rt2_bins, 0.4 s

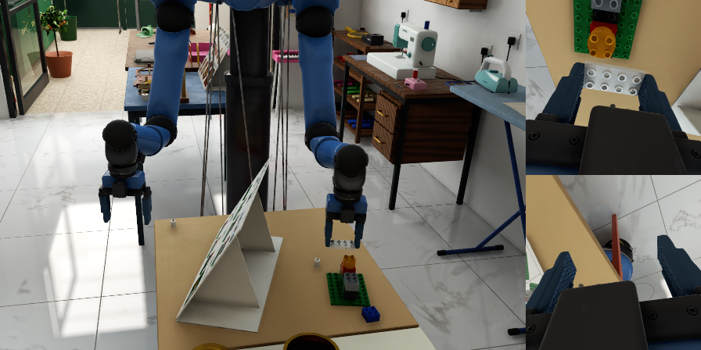R 591 -244 153, 0 0 -100, 0 -100 0, 94. L 591 305 118, -1 0 -100, 1 -100 0, 63. Base. Camera 1767 166 825, -91 -5 -41, -7 100 2

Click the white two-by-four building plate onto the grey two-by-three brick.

0 128 128 128 128 128 128 0 179 142 114 128 128 134 111 128 128 128
